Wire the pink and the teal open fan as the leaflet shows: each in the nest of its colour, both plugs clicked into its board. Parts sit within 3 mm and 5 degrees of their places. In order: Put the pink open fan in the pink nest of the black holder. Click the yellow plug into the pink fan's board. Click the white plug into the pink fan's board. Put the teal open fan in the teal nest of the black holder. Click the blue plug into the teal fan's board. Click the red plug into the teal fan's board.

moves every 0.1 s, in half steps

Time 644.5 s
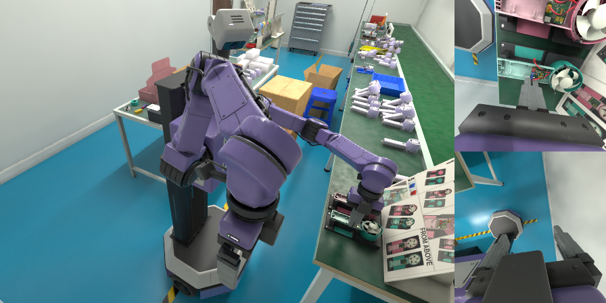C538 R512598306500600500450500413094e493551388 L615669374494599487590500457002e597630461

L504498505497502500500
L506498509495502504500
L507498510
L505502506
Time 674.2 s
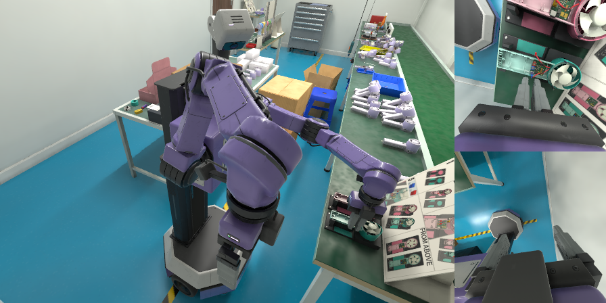C538 R512598306500600500450500413094e493551388 L614668371498600495594500465011e594626454

hold
hold
hold
L500500500500500500489
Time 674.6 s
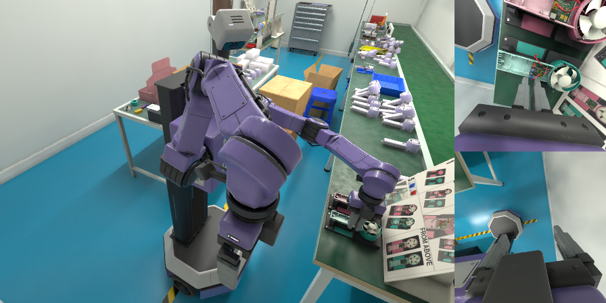C538 R512598306500600500450500413094e493551388 L614668372498600495594500465008e595627455

hold
hold
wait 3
L499498502
hold
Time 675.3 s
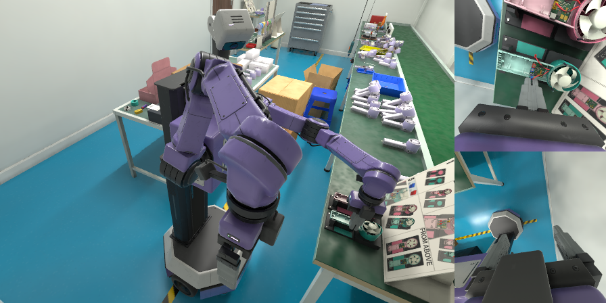C538 R512598306500600500450500413094e493551388 L614668372498600495594500465002e595627455

L500496503
hold
L500498503496504502500
L500500507492510504500
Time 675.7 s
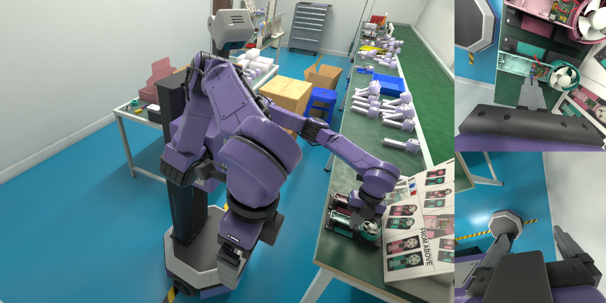C538 R512598306500600500450500413094e493551388 L615668372498600494594500465002e595626455

L500502510487514505500
L499502512485516507500
L501500508487514505500
hold
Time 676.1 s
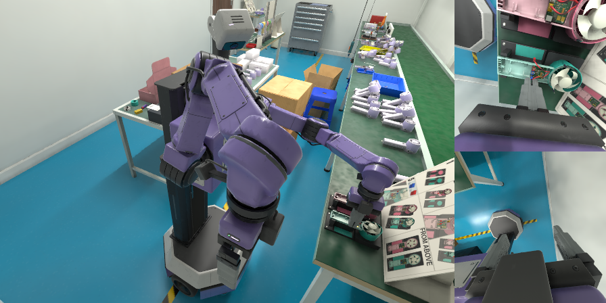C538 R512598306500600500450500413094e493551388 L615668374494599487590500457002e597630460

L500500503
hold
hold
hold
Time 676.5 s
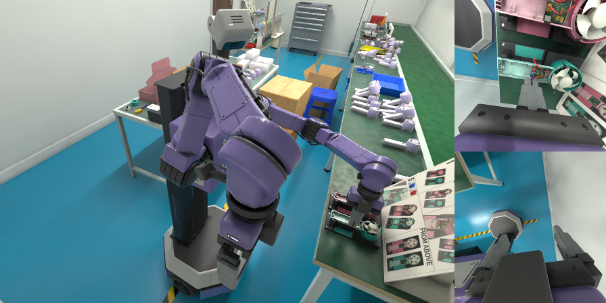C538 R512598306500600500450500413094e493551388 L614668374494599486590500456002e598630461

hold
hold
hold
L504498505496502502500
